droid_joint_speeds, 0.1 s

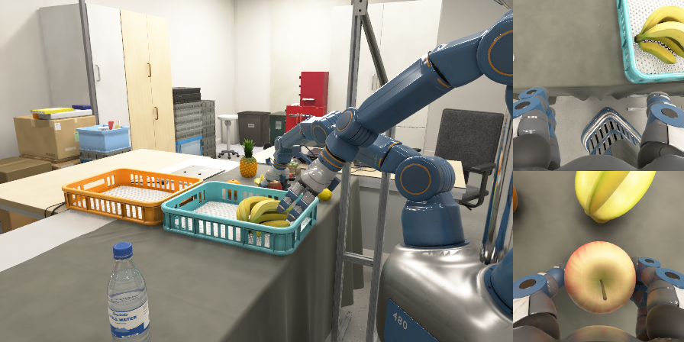R joints 65 51 -29 49 26 42 78, 176 -854 36, 8 -37 -93, -98 -21 0, 65, tips 0 -45 115, 15 45 118, -15 41 117. L joints -46 33 11 113 125 -27 -36, 356 -217 222, 40 -39 -83, -70 -72 0, 115, tips 0 72 115, 15 -71 117, -15 -71 118. Torso joints 45. Camera 717 531 516, -31 -91 -26, -95 32 0

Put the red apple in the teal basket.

[-0.07, -0.18, -0.04, 0.04, -0.06, 0.14, 0.00, 0.56, 0.000, 0.000, 0.000, 0.000, 0.000, 0.000, 0.000, 0.000, 0.000, 0.00, 0.00, 0.00, 0.01, 0.00, 0.00, 0.00, 0.00, 0.000, 0.000, 0.000, 0.000, 0.000, 0.000, 0.000, 0.000, 0.000, 0.000]
